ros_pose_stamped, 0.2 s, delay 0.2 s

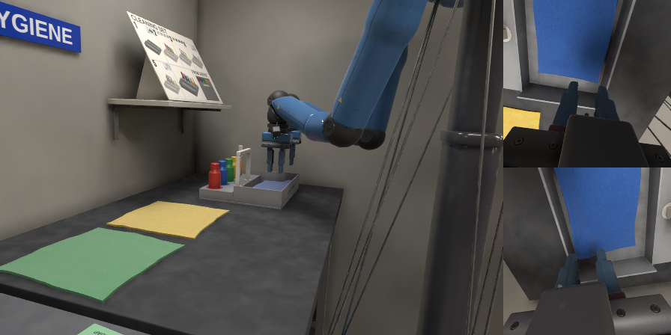R 409 -305 123, 0 0 -100, 100 0 0, 26. L 408 -118 122, 0 0 -100, -100 0 0, 26. Base. Camera 149 981 312, 29 -94 -17, -95 -31 4
right_pose: {position: {x: 0.4088, y: -0.3052, z: 0.1225}, orientation: {x: 0.707, y: 0.708, z: 0.000, w: 0.002}}
right_gripper: {position: 0.0261}
left_pose: {position: {x: 0.4082, y: -0.1185, z: 0.1223}, orientation: {x: 0.709, y: -0.706, z: 0.002, w: 0.000}}
left_gripper: {position: 0.0261}
base: {forward: 0.0000, left: 0.0000, turn_left: 0.000}

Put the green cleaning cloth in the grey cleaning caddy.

right_pose: {position: {x: 0.4086, y: -0.3052, z: 0.1219}, orientation: {x: 0.707, y: 0.708, z: 0.000, w: 0.001}}
right_gripper: {position: 0.0291}
left_pose: {position: {x: 0.4089, y: -0.1185, z: 0.1224}, orientation: {x: 0.709, y: -0.706, z: 0.002, w: 0.000}}
left_gripper: {position: 0.0291}
base: {forward: 0.0000, left: 0.0001, turn_left: 0.000}
